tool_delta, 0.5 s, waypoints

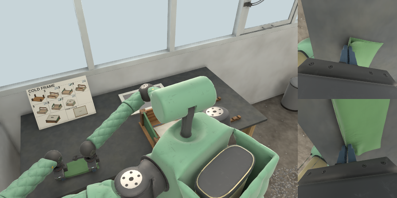R -364 1222 830, -3 100 8, -33 -8 94, 6. L -535 1222 772, -2 100 8, -33 -8 94, 2. Base. Camera 1235, -2 63 77, 100 3 0

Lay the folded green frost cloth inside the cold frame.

R499505491500500500501 L500504492500500500498 B500500500
